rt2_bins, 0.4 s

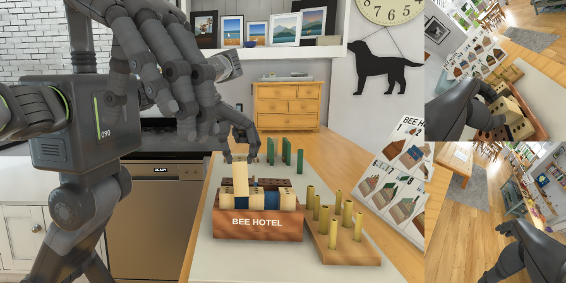R 457 -438 365, 0 0 -100, 97 -24 0, 96, tips 15 -12 123, 21 106 124, 4 106 125, -13 107 122, -28 104 102. L 438 -29 210, 7 4 -100, -98 -17 -7, 29, tips 17 -26 126, 21 -70 127, 3 -70 128, -10 -40 67, -21 -39 60. Base. Camera 595 -672 404, -32 92 -23, 95 32 -2

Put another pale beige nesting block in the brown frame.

0 128 128 128 128 128 128 0 128 128 128 128 128 128 128 128 128 128 128 128 128 128 128 132 129 121 125 137 128 217 128 128 128 128 128 128 128 128 128 128 128 128 128 128 128 128 128 128
